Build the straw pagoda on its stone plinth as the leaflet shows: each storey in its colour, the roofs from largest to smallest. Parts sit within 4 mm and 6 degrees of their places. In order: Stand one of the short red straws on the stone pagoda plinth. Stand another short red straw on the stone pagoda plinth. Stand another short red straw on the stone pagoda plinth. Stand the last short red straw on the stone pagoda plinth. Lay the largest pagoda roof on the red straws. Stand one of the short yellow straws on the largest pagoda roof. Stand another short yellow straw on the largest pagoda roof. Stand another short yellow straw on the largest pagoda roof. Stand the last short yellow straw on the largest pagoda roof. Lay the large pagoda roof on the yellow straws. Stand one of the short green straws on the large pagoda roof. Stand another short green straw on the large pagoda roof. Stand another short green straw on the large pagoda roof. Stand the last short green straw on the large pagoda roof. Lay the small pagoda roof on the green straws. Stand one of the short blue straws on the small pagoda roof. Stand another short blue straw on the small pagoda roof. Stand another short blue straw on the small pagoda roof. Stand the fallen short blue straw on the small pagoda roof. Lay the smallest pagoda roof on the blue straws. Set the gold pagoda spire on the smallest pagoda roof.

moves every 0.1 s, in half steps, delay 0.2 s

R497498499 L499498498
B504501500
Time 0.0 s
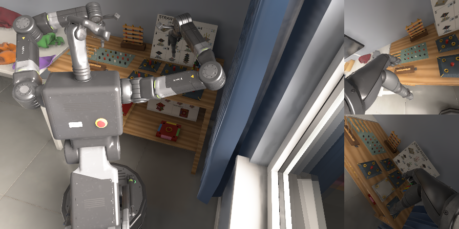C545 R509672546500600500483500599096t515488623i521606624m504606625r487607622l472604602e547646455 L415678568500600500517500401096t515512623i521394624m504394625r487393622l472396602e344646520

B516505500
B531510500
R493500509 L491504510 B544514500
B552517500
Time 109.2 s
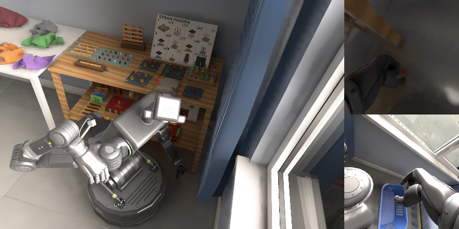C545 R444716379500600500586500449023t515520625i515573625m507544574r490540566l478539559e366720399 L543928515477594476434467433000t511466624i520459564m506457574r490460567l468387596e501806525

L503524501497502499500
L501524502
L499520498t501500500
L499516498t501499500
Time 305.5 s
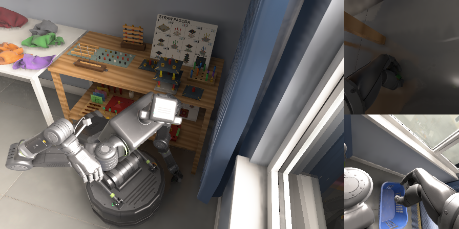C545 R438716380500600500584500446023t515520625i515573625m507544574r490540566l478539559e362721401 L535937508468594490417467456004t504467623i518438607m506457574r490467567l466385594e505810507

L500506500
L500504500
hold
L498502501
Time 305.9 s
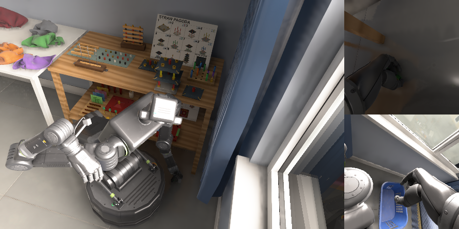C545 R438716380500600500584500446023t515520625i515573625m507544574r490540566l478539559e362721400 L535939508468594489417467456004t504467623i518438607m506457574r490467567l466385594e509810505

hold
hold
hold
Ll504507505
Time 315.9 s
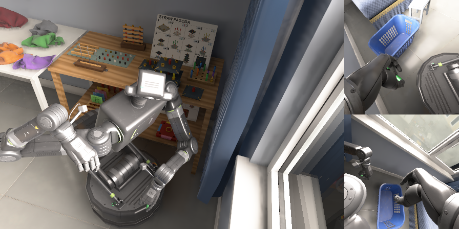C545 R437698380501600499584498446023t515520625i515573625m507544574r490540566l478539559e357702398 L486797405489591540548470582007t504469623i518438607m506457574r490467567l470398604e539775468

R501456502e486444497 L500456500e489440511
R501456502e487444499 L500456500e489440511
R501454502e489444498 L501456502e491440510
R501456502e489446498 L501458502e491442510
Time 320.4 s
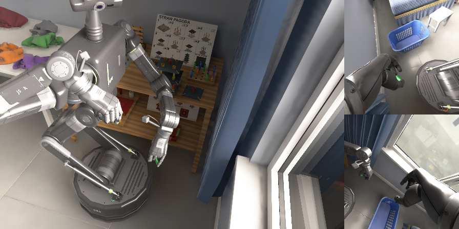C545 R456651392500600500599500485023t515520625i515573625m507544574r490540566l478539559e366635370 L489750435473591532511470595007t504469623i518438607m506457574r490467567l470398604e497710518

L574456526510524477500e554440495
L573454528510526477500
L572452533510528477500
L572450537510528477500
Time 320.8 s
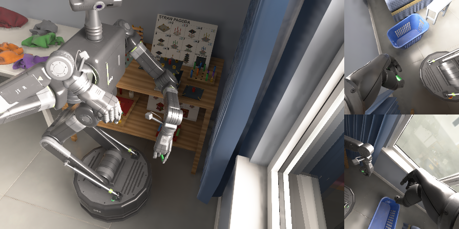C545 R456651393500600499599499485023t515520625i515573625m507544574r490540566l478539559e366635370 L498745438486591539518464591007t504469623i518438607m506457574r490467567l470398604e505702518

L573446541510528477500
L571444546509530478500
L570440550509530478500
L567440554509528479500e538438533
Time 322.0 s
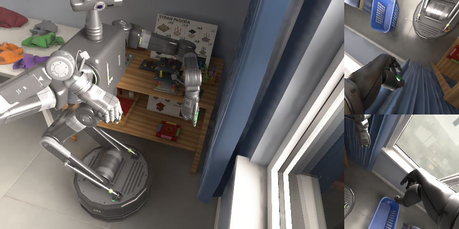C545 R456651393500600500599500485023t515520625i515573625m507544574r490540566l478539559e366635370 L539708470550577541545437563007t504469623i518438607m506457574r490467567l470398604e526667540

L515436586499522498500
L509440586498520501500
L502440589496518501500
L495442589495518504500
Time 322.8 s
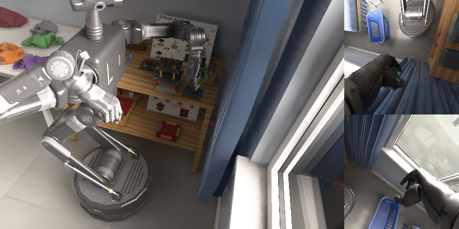C545 R456651393500600500599500485023t515520625i515573625m507544574r490540566l478539559e366636370 L543683505560577520561439550007t504469623i518438607m506457574r490467567l470398604e519656574

L464464593492512512500
L459468595490512512500e426484586
L454476592490512514500
L452482589490510514500
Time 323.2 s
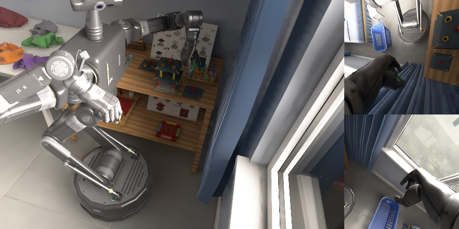C545 R456650393500600500599499485023t515520625i515573625m507544574r490540566l478539559e366636370 L536674524557581509570446547007t504469623i518438607m506457574r490467567l470398604e508654592

L449490586490510514500
L446494584492510514500
L442500579492508514500
L440508578492508514500
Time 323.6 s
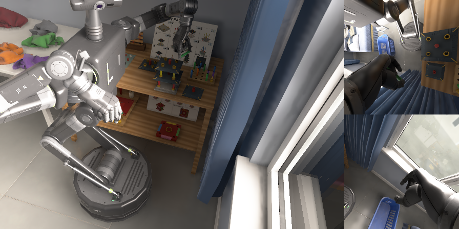C545 R456650393500600499599500485023t515520625i515573625m507544574r490540566l478539559e366636370 L525670542550587498578456544007t504469623i518438607m506457574r490467567l470398604e489652609

L438516575494508513500
L438520573494508513500
L438526568496508512500
R504500499 L439534564498508511500
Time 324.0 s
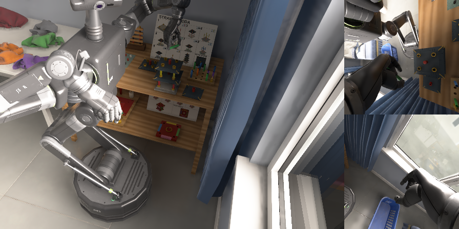C545 R456650393500600499599500485023t515520625i515573625m507544574r490540566l478539559e366635370 L512672559542590490584465541007t504469623i518438607m506457574r490467567l470398604e465647619

L437542560500508511500
L438548556500508511500
L438552551501508508500
L441556548503506507500
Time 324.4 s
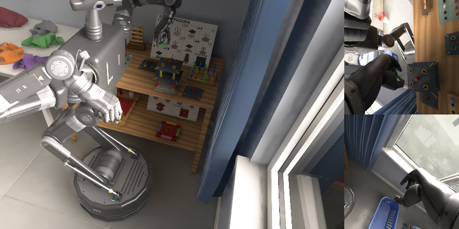C545 R456650393500600499599500485023t515520625i515573625m507544574r490540566l478539559e366635370 L498679572534593485589473537007t504469623i518438607m506457574r490467567l470398604e441641621

L443562543507506506500
L446566538508508505500e441496484
L449570534508508505500
L452572531510508505500
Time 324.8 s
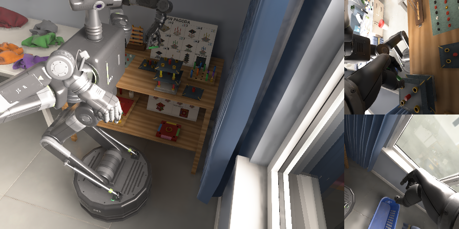C545 R456650393500600499599499485023t515520625i515573625m507544574r490540566l478539559e366635370 L485691582529595485592477532007t504469623i518438607m506457574r490467567l470398604e424637618

L455576528512508504500
L457578523513508501500
L460578519513508501500e482496492
L463576516513510501500e488500496
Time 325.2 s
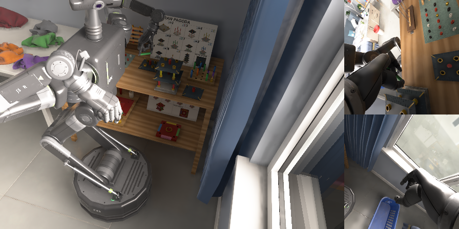C545 R456651393500600499599499485023t515520625i515573625m507544574r490540566l478539559e366635370 L474706589525596490594478525007t504469623i518438607m506457574r490467567l470398604e416636615

L466576513515510501500
L469574509515508499500
L473570508515508499500
L479562506513508500500e521510509
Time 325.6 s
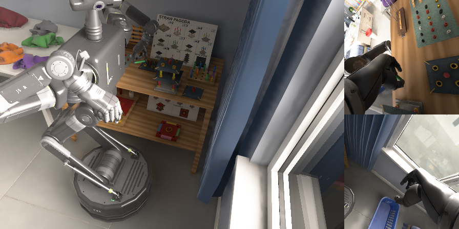C545 R456650393500600499599499485023t515520625i515573625m507544574r490540566l478539559e367635370 L466723593525597497596476516007t504469623i518438607m506457574r490467567l470398604e415636614

L488540502509504501500
hold
hold
hold
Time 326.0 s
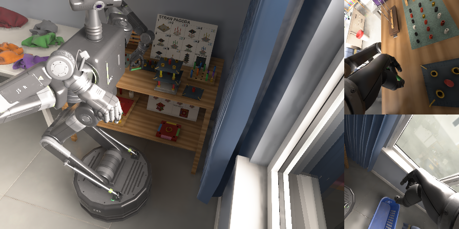C545 R456650393500600499599500485023t515520625i515573625m507544574r490540566l478539559e367635370 L461736595526597505596474509007t504469623i518438607m506457574r490467567l470398604e419637616

hold
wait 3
L504512499
L504526499
L504536499
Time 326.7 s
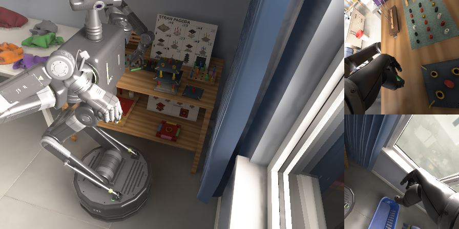C545 R456650393500600499599499485023t515520625i515573625m507544574r490540566l478539559e367635370 L461736595525597505596474510007t504469623i518438607m506457574r490467567l470398604e420637616

L502540499
L502538499e524518508
L500530500e517518504
L502518499
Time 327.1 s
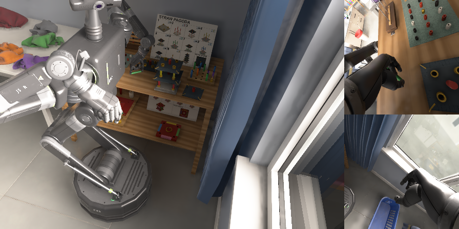C545 R456650393500600499599499485023t515520625i515573625m507544574r490540566l478539559e367635370 L461743595525597505596474510007t504469623i518438607m506457574r490467567l470398604e425639618

L500510500
L502506499
hold
hold
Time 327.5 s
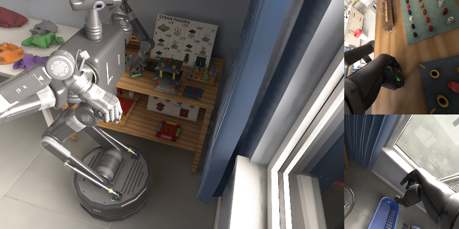C545 R456650393500600499599499485023t515520625i515573625m507544574r490540566l478539559e366635370 L461748595525597505596474510007t504469623i518438607m506457574r490467567l470398604e428642619

Lt500500499l500499499
Lt500499500l499499500
Lt500499500
Ll498499500
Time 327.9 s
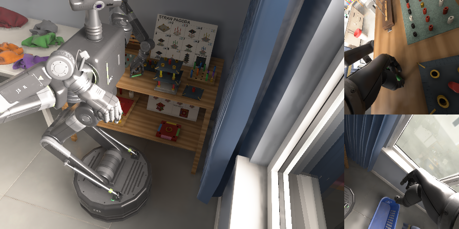C545 R456650393500600499599499485023t515520625i515573625m507544574r490540566l478539559e366635370 L461748595525597505596474510007t504469623i518438607m506457574r490467567l470398603e429642619

Lt500500501
Lt499500500
Lt500500499l500499499
Lt500500499
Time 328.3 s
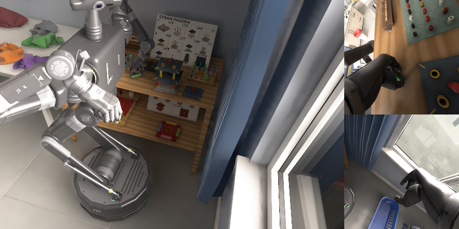C545 R456651393500600499599499485023t515520625i515573625m507544574r490540566l478539559e366635370 L461748595525597505596474510007t505469623i518438607m506457574r490467567l468396603e429642619

Ll501499499
Ll501499499
hold
Ll501499499
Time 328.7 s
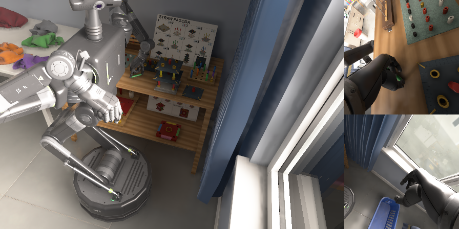C545 R456650393500600499599500485023t515520625i515573625m507544574r490540566l478539559e366635370 L461748595525597505596474510008t505470623i518438607m506457574r490467567l468397603e429642619

Lt499499500l499495497
Ll499495497
Ll498496497
Ll498496497
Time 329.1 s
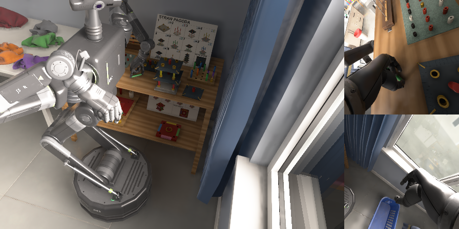C545 R456650393500600499599499485023t515520625i515573625m507544574r490540566l478539559e366635370 L461748595525597505596474510008t505471623i518438607m506457574r490467567l469398603e429642619

Ll498496497
hold
Ll499495497
hold
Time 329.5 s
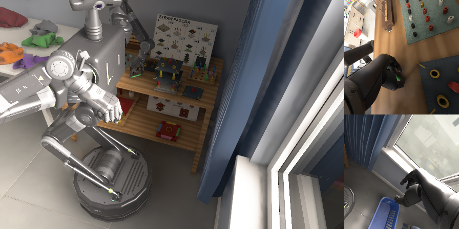C545 R456650393500600499599499485023t515520625i515573625m507544574r490540566l478539559e366635370 L461748595525597505596474510007t504470623i518438607m506457574r490467567l468395602e429642619

Ll499496497
Ll499496497
Ll499496497
hold
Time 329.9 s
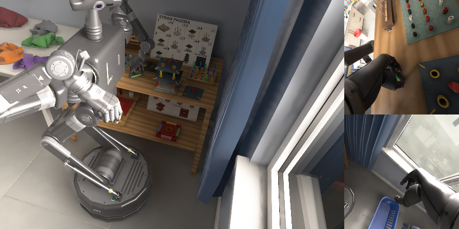C545 R456650393500600499599499485023t515520625i515573625m507544574r490540566l478539559e366635370 L461748595525597505596474510007t504470623i518438607m506457574r490467567l467391599e429642619

Ll499496497
L504496500
L504492500
L504488500l501500500
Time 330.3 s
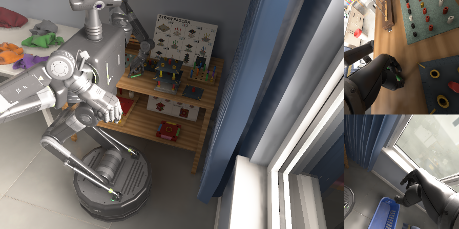C545 R456650393500600499599499485023t515520625i515573625m507544574r490540566l478539559e366635370 L461748595525597505596474510007t504470623i518438607m506457574r490467567l466386596e429642619

L502476499l502501501
L502464499
L499456498e463484488
L497452497e460484485
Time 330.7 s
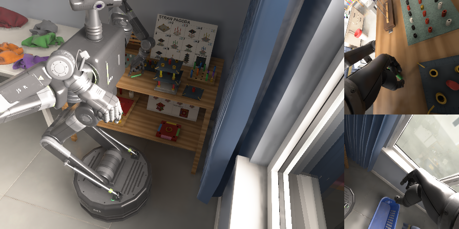C545 R456650393500600499599500485023t515520625i515573625m507544574r490540566l478539559e366635370 L462745595525597505596474510007t504470623i518438607m506457574r490467567l467387596e427641619

L496454495e465480486
L496462495e472484487
L499480498
hold
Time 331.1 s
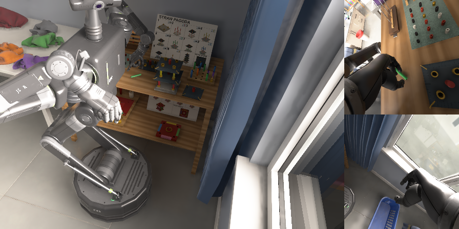C545 R456650393500600499599499485023t515520625i515573625m507544574r490540566l478539559e366635370 L461735595525597505596474510007t504470623i518438607m506457574r490467567l467387596e420637616

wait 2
L502498499
Lt501501500i500499502
Lt502510502i498490511l501502501
Lt505525503i497474518r500498500l503521510
Lt509535501i498465514r500496500l508555505
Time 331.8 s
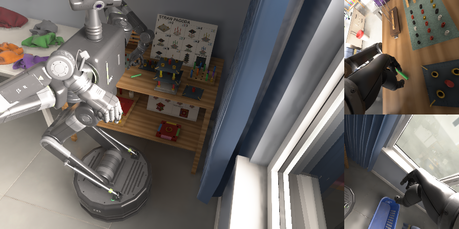C545 R456651393500600499599500485023t515520625i515573625m507544574r490540566l478539559e366635370 L461734594525597505596474510007t504470623i518438608m506457574r490467567l467387596e418636616

Lt507532498i499472505r500495501l510569476
Lt506520497i501485499r500496500l508550456
Li500493498r500496499l502517462
Ll501501484
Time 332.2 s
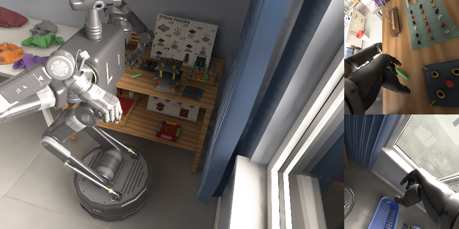C545 R456650393500600499599499485023t515520625i515573625m507544574r490540566l478539559e366635370 L460734594525597505596474510059t513503625i515402626m506457574r490463567l476443600e418636616

Ll501500497
L503500497501492504500t500494501i500506501l501500497
L505500496502480510500t500488501i500512501
L507500495503472514500t500485501i500512501l500500497
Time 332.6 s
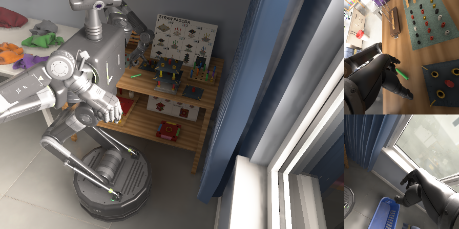C545 R456650393500600499599499485023t515520625i515573625m507544574r490540566l478539559e366635370 L460734594525597505596474510071t515512623i515395624m506457574r490460566l479461563e418636616

L507500495504468516500t500487500i500508499
L507500495502466516500t500488500i500508499e524516508
L507500495502466516500t500487500i500511500e522518507
L507500495502466516500t500487500i500512500e522514507
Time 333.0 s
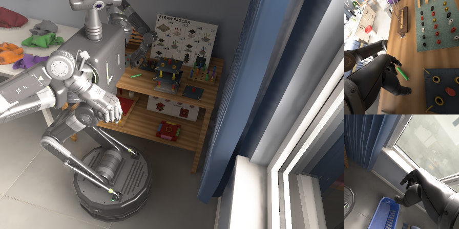C545 R456651393500600499599499485023t515520625i515573625m507544574r490540566l478539559e366635370 L461734594516598511595482526049t515497624i515409626m506457574r490459566l479461560e424638618

L505500496503466518500t500489500i500512500e522510507
L505500496504468516500t500491500i500512500
L505500496504468516500t500492500i500507500
L507500495502466516500t501494499i501508499m500500499r500500499
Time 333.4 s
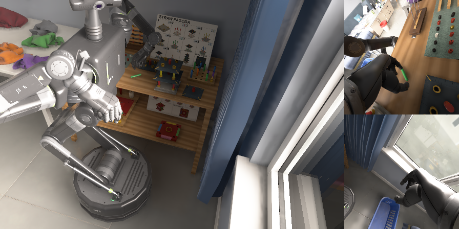C545 R456650393500600499599499485023t515520625i515573625m507544574r490540566l478539559e367635370 L461734593500599514587493549027t515482624i515423625m506457574r490459566l479461560e429641619

L506500498502466516500t500501500i500502500m500499500r499500500
L506502498502466516500t500499500i500502500m500499500
L506502498502466516500t500487497i501512497m500500498r500500499l500499498
L506500498502466516500t499499500i499501500m500501500r500500501l500499500
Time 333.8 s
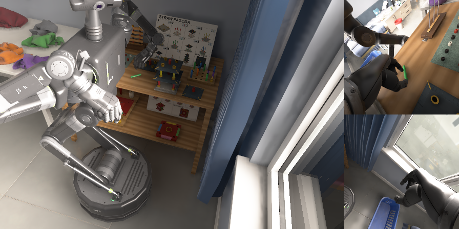C545 R456650393500600499599499485023t515520625i515573625m507544574r490540566l478539559e367635370 L462735593485598514573501568015t516474624i516432625m506457574r490459566l479461560e433643620

L506500498504466516500t500496499i500505499r501500500e507508502
L506502498504466518500t500506502i499494502r500500501l500500501
L506502498502466516500t500503501
L506502498502466516500m500499500
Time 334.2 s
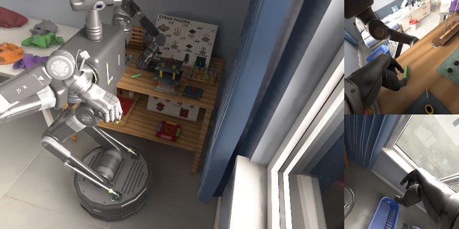C545 R456650393500600499599500485023t515520625i515573625m507544574r490540566l478539559e366635370 L462735592471595510554507584009t515471623i516437625m506457574r490460566l478460559e436644621

L504500499504468516500
L504502499504468516500
L504502500502466516500
L504502500502466516500
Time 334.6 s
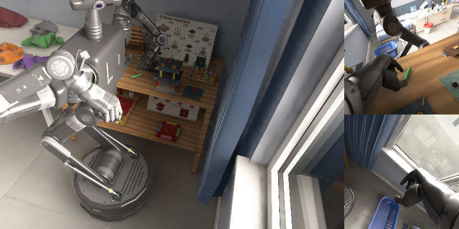C545 R456650393500600499599499485023t515520625i515573625m507544574r490540566l478539559e366635370 L462736592458591503531511595013t515473624i515433626m506456574r490460566l478461559e439645621

L504502500502466516500
L504502499504466516500e496506500
L504502499504466516500
L504502499504466516500
